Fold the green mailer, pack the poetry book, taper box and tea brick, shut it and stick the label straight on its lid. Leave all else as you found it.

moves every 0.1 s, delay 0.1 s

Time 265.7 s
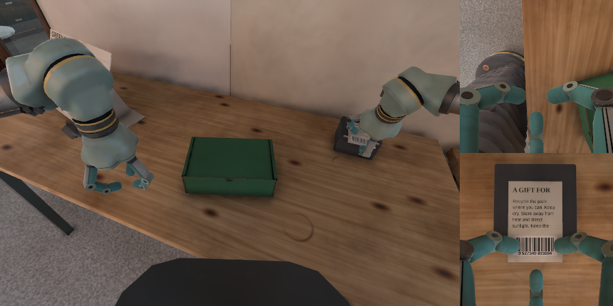C545 R600609374517590540563521426047t500469632i527516632m473516632e623541290 L446592320500600500486500599030t500523633i520489633m480489632e381544298 E502545

R504501512
R505498512
R504498508
hold
hold
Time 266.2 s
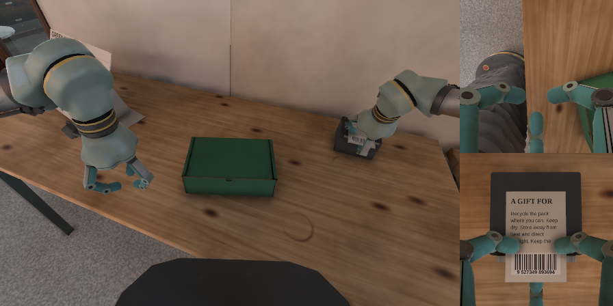C545 R601611379517590541563522426047t500469632i527516632m473516632e622543292 L446592320500600500486500599030t500523633i520489633m480489632e381544298 E502545

hold
R499498498t500503500i497498500m503498500
R499497497t500504500i496498500m504498500
R498496496i496498500m504498500
R498496496t500506500i496498500m504498500
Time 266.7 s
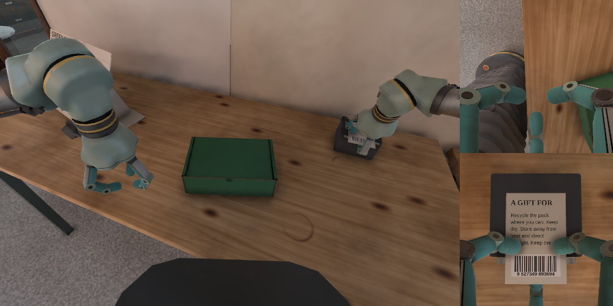C545 R601611379517590541563522426042t500471632i525515632m475514632e621543292 L446592320500600500486500599030t500523633i520489633m480489632e381544298 E502545

R498496496i496498500m504498500
R499496496t500504500i496498500m504498500
R499495497t500503500i496498500m504498500
R499495497i496497500m504498500
R499496497t500503500i496497500m504497500
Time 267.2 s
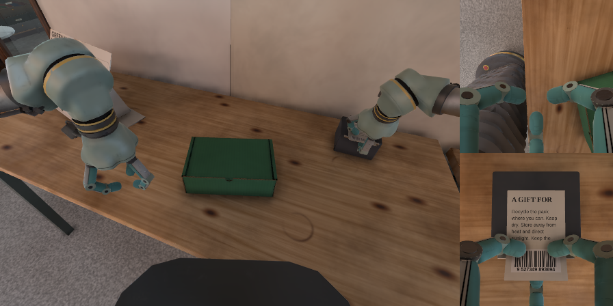C545 R601610378517590541563522426030t500477632i520512632m480511632e622542291 L446592320500600500486500599030t500523633i520489633m480489632e381544298 E502545

R499496497t500503500i496497500m504497500
R499497497t500504500i496498500m504497500
R499497497t500504500i496498500m504498500
R499498496t500504500i496498500m504498500
Rt500504500i496498500m504498500
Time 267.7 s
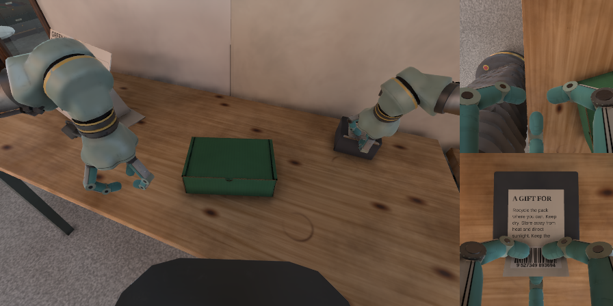C545 R600609377517590541563522426017t500482633i514508632m486508633e622542291 L446592320500600500486500599030t500523633i520489633m480489632e381544298 E502545

R499498497t500504500i496498500m504498500
R499498497t500504500i495498500m505498500
R498499497t500505500i495498500m505497500
Rt500505499i495498499m501499498
R499500497t500506499i494498499
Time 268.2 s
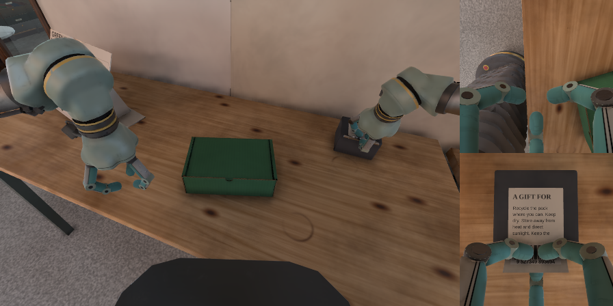C545 R600609376517590541563522426009t500487633i510505634m489507635e623541290 L446592320500600500486500599030t500523633i520489633m480489632e381544298 E502545

Rt500506499i494498499
Rt500505499
Rt500502498i496498497m508496495
Rt500508493i488494490m515491488
R498500497t500513489i482491483m522488481
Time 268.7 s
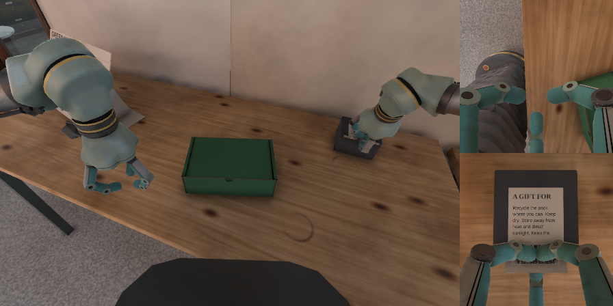C545 R600609376517590541563522426005t500492633i507503634m486508635e623541290 L446592320500600500486500599030t500523633i520489633m480489632e381544298 E502545

R496500492t500514489i481490482m523487479
R494500486
R492500480
R491499478
R492499479
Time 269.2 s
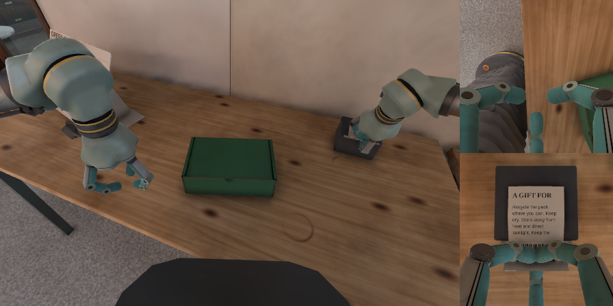C545 R599608373517589542563523426000t500493631i505502631m490506634e624541288 L446592320500600500486500599030t500523633i520489633m480489632e381544298 E502545

R492497482t500514490m519489484
R495482488
R497465494t500511492i485493487m513491489
R500450500t500509493i487494488m512492490
R502444504
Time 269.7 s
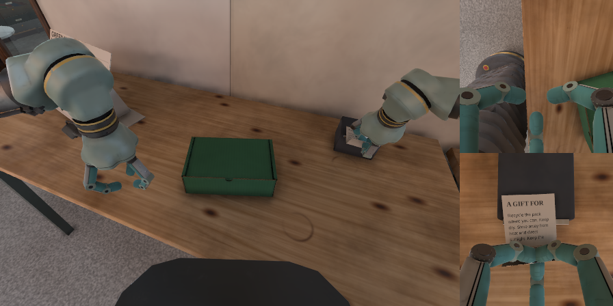C545 R596604367517590541563522426000t500493632i505502632m493505631e626538285 L446592321500600500486500599030t500523633i520489633m480489632e380544298 E502545

R503440509
R504442510
R503458508
hold
hold
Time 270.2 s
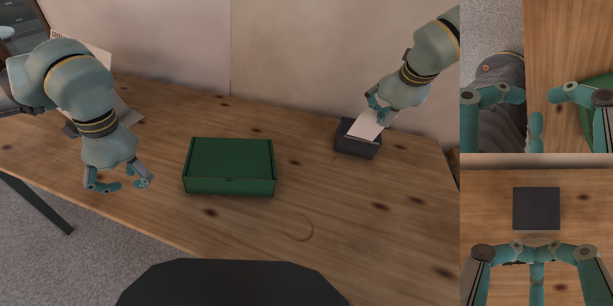C545 R598580370517590541563522426000t500493632i505502632m492505631e624528285 L446592321500600500486500599030t500523633i520489633m480489632e381544298 E502545

R500498499500500500500
hold
hold
hold
hold
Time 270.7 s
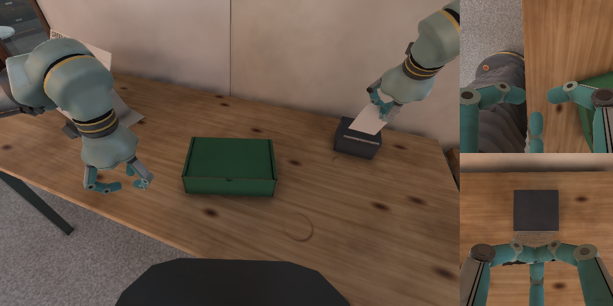C545 R598579371517590541563522426000t500493632i505502632m492505631e623527285 L446592321500600500486500599030t500523633i520489633m480489632e381544298 E502545

hold
R499499500
hold
hold
hold
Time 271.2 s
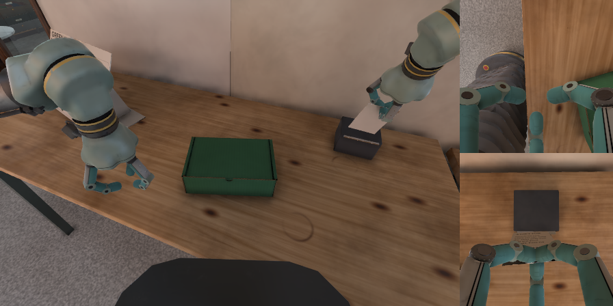C545 R598579371517590541563522426000t500493632i505502632m492505631e623527285 L446592321500600500486500599030t500523633i520489633m480489632e381544298 E502545

R479498498500498500500 L510500519499502494500
R458498497500496500500 L519502539498504488500
R440498497500494500500 L527504556498505483500
R436499497500494500500e474489523 L527505559498506483500
R436499496500493500500 L528504559498506483500
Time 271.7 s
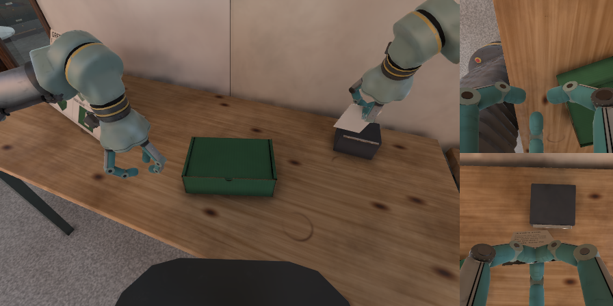C545 R584579371515590541567522429000t500493632i505502632m492505631e620526289 L453593334513599498490504599030t500523633i520489633m480489632e383547301 E502545

R437498495500493500500 L529503559499506482500
R438498495500493500500 L529503559499506482500
R438499496500494501500 L529504559499506482500
R438499496500494501500 L529504559499506483500
R438498497500493501500 L527504555499505483500
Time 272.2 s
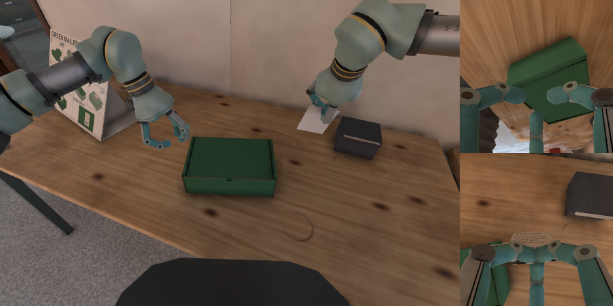C545 R557579369511590543573522436000t500493632i505502632m492505631e607521299 L466595359538592492501508600030t500523633i520489633m480489632e396553311 E502545

R438498496500493500500 L519502538499503488500
R438498496500493500500 L510500519
R437499495500494500500
R437498495500494501500
R437498496500493501500 L500498498501500500500
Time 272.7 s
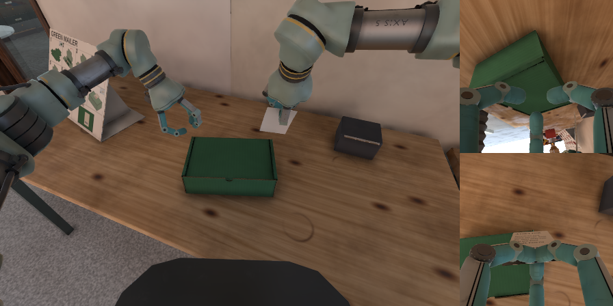C545 R530579367506590543579522443000t500493632i505502632m492505631e590519308 L472596372549586489506510599030t500523633i520489633m480489632e409555317 E502545

R438499497500493500500
R439499497500493500500
R442499497501494500500
R460498497
R480498497
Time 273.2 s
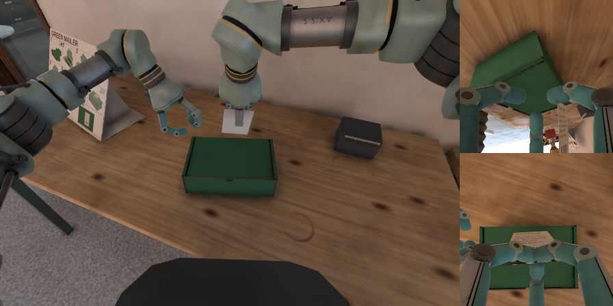C545 R503579366502590543584522451000t500493632i505502632m492505631e569518314 L472596372549586489506509599030t500523633i520489633m480489632e409555317 E502545

R496498498500499501500
hold
hold
hold
hold
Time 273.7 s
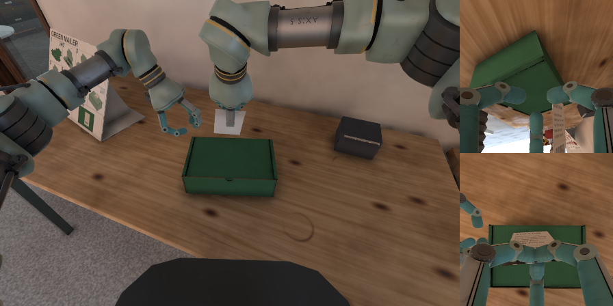C545 R500579366501590544585522452000t500493632i505502632m492505631e565519315 L472596372549587489506509599030t500523633i520489633m480489632e409555317 E502545

R502498499
hold
hold
hold
hold
R501508499500504494500
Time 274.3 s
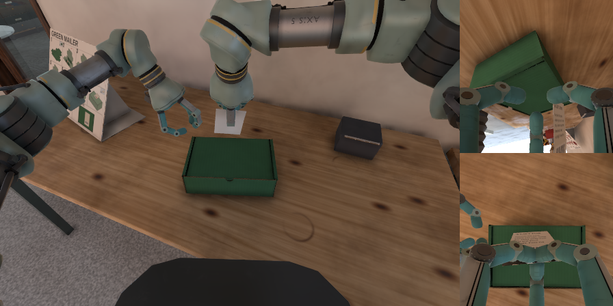C545 R500579366501590544585522452000t500493632i505502632m492505631e565519315 L472596372549586489506509599030t500523633i520489633m480489632e409555317 E502545

R500518498500507489500
R499524495500507489500
R499523491
R501519486500502499500
R501517481500502501500
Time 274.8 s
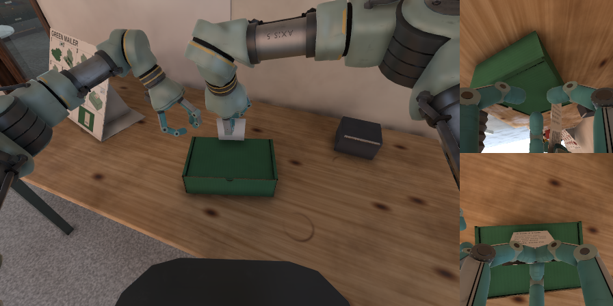C545 R501586365514589543583513446000t500493632i505502632m492505631e558519316 L473596372549586489506509599030t500523633i520489633m480489632e409555317 E502545

R501516479t500511493i485493487m513491489
R500516479500501502500t500510493i486493488m513492490 L504500498
R500517481 L516504498
R500518482500501502500 L532509497
R500519483500502502500 L545513497
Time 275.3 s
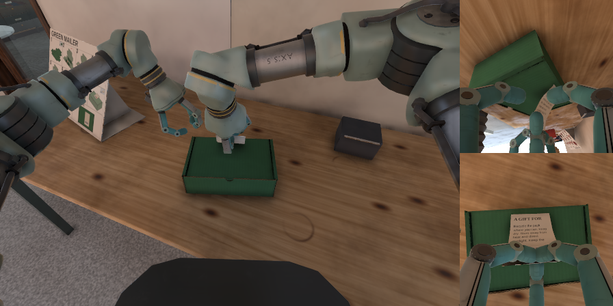C545 R500593357513589543582515445000t500493632i505502632m492505632e560523317 L474596372549586489506509599030t500523633i520489633m480489632e410555318 E502545

R501520484500502503500 L550514497
R501521486501502503500 L550514497
R501521489501501503500 L547514496
R500515492500501502500 L539514496
L529514497
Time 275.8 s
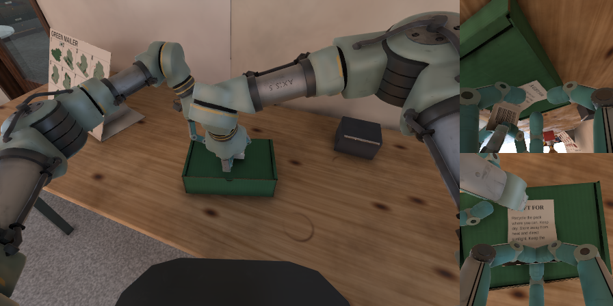C545 R500603351511590543580518443000t500493632i505502632m492505632e560528319 L493603371549587489506509599030t500523633i520489633m480489632e422560322 E502545

L517513498
L508512498
L502507499
hold
Rm513492489
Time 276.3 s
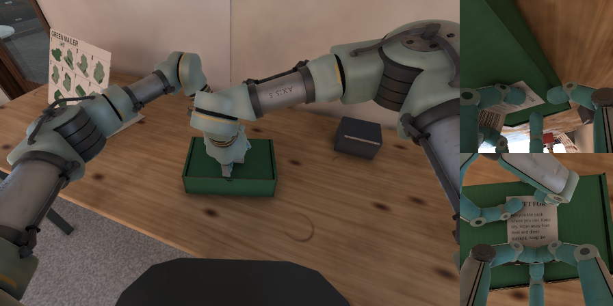C545 R500605351510590543580519442000t500493632i505502632m492505632e561530319 L501608371549587489506509599029t500523633i518488632m480489632e428563323 E502545

hold
Li503501502
Li504501502
R502499499500498500500 L502503498
R504498500500496500500
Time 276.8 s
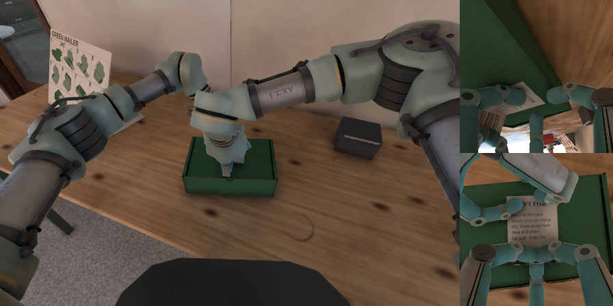C545 R500605351510590543580519442000t500493632i505502632m492505632e561530319 L501608371548587489506509599029t500523633i518488632m480489632e428562323 E502545

R505498500500494500500 Li505501502
R506499501500494500500i485493487m514492488 Li505501503
Rt500512491i484492485m516491486
Rt500513490i482491483m517490485
Rt500514489i481490481m518489483 Li506501503
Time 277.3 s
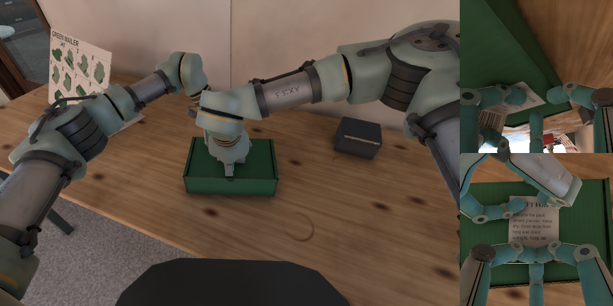C545 R501604351507590543583519448000t500493632i505502632m492505632e563530319 L501608371548587489506509599029t500523633i518489632m480489632e429563323 E502545

Li507501503
hold
Rt500513489i482491482m518490484
R503500499t500505494i490495489m510494490 Li508501503
R503500498t500490500i508506498m494503498
R503499495t500481502i516510500m482510501
R501499492t500478503i521513502m480512503 Li508500503
R500498489t500484501i516510502m481512502 Li508501503
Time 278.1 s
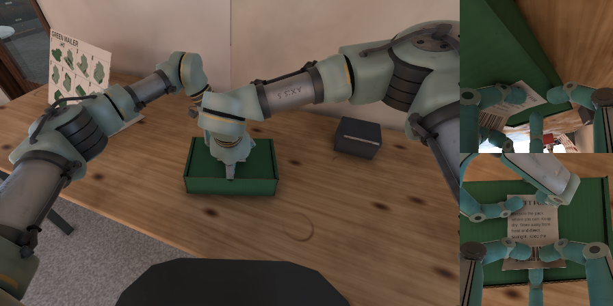C545 R501605350507590543583518448022t500479633i515508631m482510631e564530319 L501608371548587489506510599029t500523633i519489633m480489632e428562323 E502545

R499499486m487508500
R499498483m492506500
R499498480 Li508501503
R499496477m498501500
R502494478499500502500t500501500m501499500
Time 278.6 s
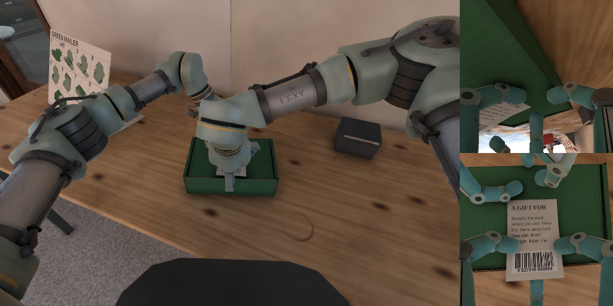C545 R501604344507590543584519448052t500468633i527516632m466520632e563529319 L501608371548587489506510599029t500523633i519489633m480489632e428562323 E502545

R515492487494505508500m502498500
R531491500487510516500m504498500 Li508500503
R543493509482514521500m504498500
R546495514480514524500m504498500 Li509500503
R543501518480514524500m503498500
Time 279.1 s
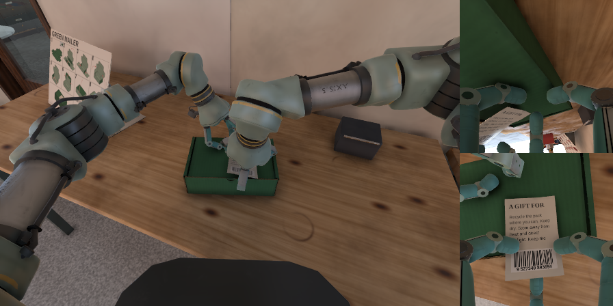C545 R510602341494595530573524436049t500469633i527516632m470518632e579532317 L501608371548587489506510599029t500523633i519489633m480489632e428563324 E502545

R539506522480514524500m503498500
R533513527481514522500m502498501
R528517528482513521500
R521520525486511517500
R516521518490508512500
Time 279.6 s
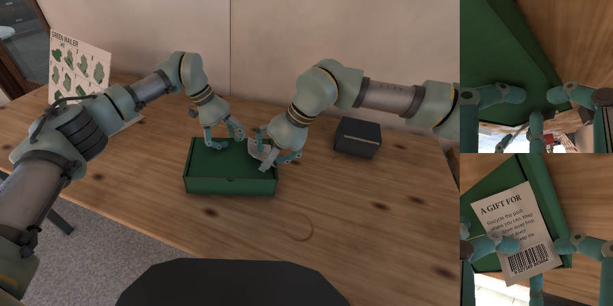C545 R525606351465594505549523416046t500469633i527516632m473515633e602548309 L501608371548587489506509599030t500523633i520489633m480489632e428562324 E502545

R508519510495504507500
R503517504 Li507501502
Rm500501499
R500507499
R500506499
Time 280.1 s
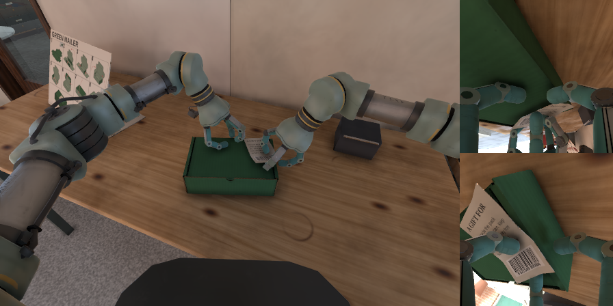C545 R527612355457590502543523413046t500469631i527516632m473515633e606557307 L501608371548587489506509599030t500523633i520489633m480489632e428562324 E502545

Rt500499502
Rt500499503 Li507500502
L498505500501500500500i507499502
L499505499502500506500
Rt500498503 L501506499504500513500i507499503
L502506498505499519500
